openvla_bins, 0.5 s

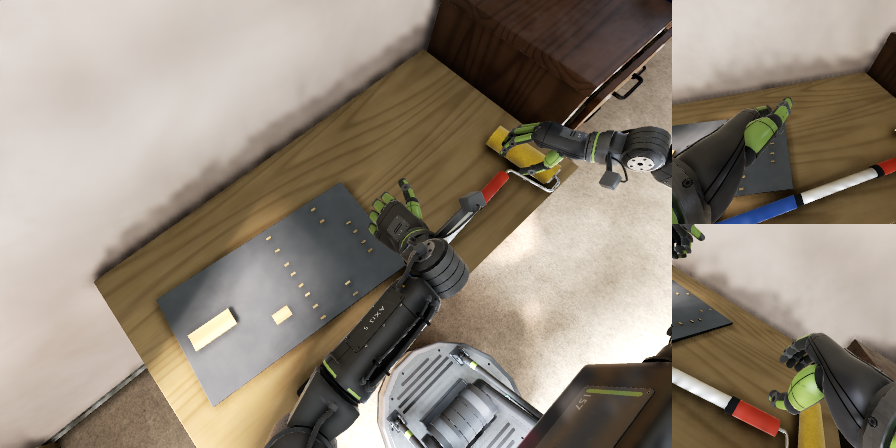R 405 -144 807, -39 28 87, -71 -70 -9, 46, tips 15 16 124, 21 77 125, 4 77 125, -13 78 122, -27 79 109. L 149 -8 697, 41 3 91, 73 59 -34, 0, tips 64 -96 80, 23 -81 105, 5 -84 111, -14 -79 106, -31 -69 91. Base. Camera 1668, 0 -38 -92

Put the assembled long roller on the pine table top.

127 126 124 128 128 128 124 128 128 128 128 128 128 128 128 128 128 128 128 128 128 128 128 128 128 128 128 128 0 128 128 128 128 128 128 128 128 128 128 128 128 128 128 128 128 128 128
